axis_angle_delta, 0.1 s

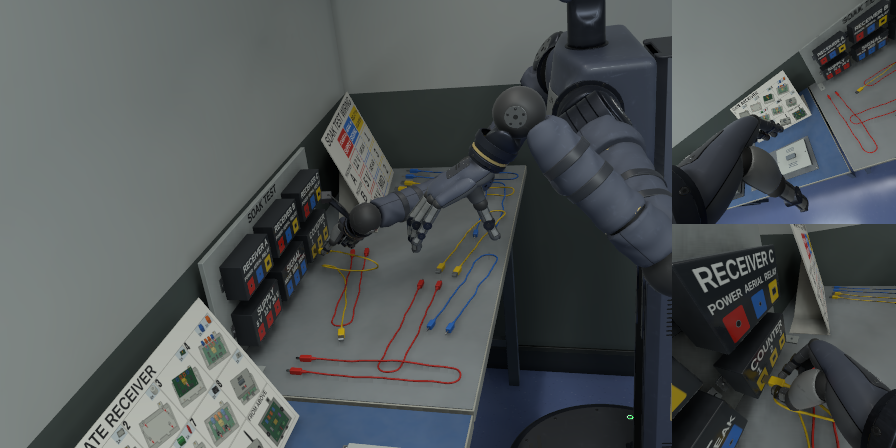R 662 -161 62, 67 -9 -74, -13 -99 0, 3, tips 17 34 125, 16 58 126, 7 45 62, -10 43 56, -22 42 51. L 315 462 394, 0 0 -100, -100 0 0, 96, tips 15 12 123, 21 -106 124, 4 -106 125, -13 -107 122, -28 -104 102. Base. Camera 274 1544 953, 18 -88 -43, -98 -13 -15

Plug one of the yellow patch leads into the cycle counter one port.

right position: 0.3 0.0 0.0; gripper: 0.0; thumb: 0.0 1.2 -0.3; index: 0.2 -1.2 -0.4; middle: 0.0 -0.1 0.1; ring: 0.0 0.0 0.0; little: 0.1 -0.1 0.1
left position: 0.0 0.0 0.0
base: 0.0 0.0 0.0
